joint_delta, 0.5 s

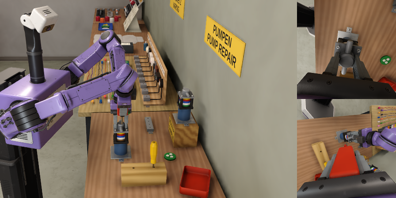R joints 129 40 73 87 2 -104 60, 469 -86 345, -19 52 -83, -28 78 55, 46. L joints 138 30 54 117 -32 -80 20, 405 88 157, 0 0 -100, 94 34 0, 38. Torso joints 728. Base. Camera 814 -1216 938, -19 88 -43, 97 23 4

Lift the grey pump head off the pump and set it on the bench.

R499498500496501499500490 L510526504406565398444490 B500500500
